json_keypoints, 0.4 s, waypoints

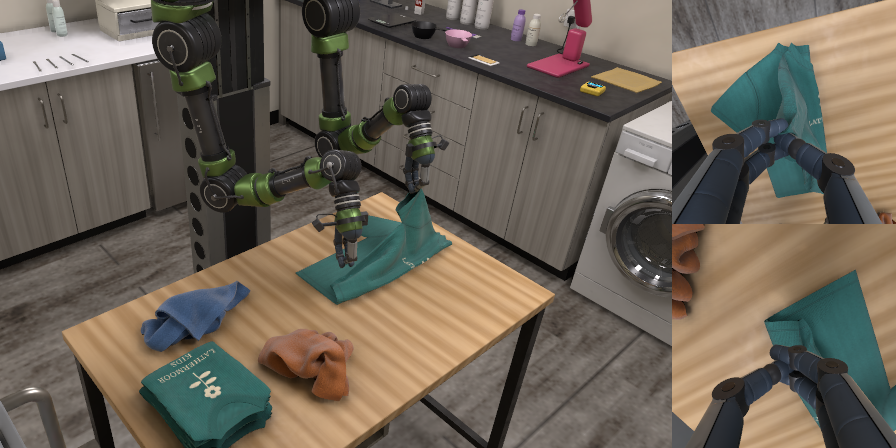R 504 -81 931, 0 0 -100, -92 39 0, 0, tips 0 4 140, 12 -5 143, -12 -7 143. L 457 210 1010, 0 -1 -100, 95 -31 0, 0, tips 0 -1 143, 12 -5 147, -12 3 144. Base. Camera 1355 -949 1851, -60 58 -56, 67 74 5
{"right": {"points": [503.5, -81.1, 1050.9, 512.9, -84.7, 930.9, 494.5, -76.9, 930.9], "thumb": [0.0, 3.9, 140.0], "index": [11.5, -5.1, 142.9], "middle": [-11.5, -6.5, 142.9]}, "left": {"points": [456.9, 210.2, 1129.7, 466.7, 206.5, 1009.7, 447.7, 212.7, 1009.7], "thumb": [0.0, -1.4, 143.1], "index": [11.5, -4.7, 146.9], "middle": [-11.5, 2.8, 143.7]}, "base": [0.0, 0.0, 0.000]}

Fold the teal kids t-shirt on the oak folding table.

{"right": {"points": [538.5, -82.3, 1060.6, 548.0, -85.9, 940.6, 529.6, -78.1, 940.6], "thumb": [0.0, -7.1, 143.0], "index": [11.5, 6.3, 148.1], "middle": [-11.5, 4.9, 147.9]}, "left": {"points": [523.1, 210.6, 1145.3, 533.2, 206.9, 1025.4, 514.2, 213.2, 1025.2], "thumb": [0.0, -27.2, 124.2], "index": [11.5, 21.5, 131.3], "middle": [-11.5, 20.4, 132.9]}, "base": [0.0, 0.1, 0.000]}
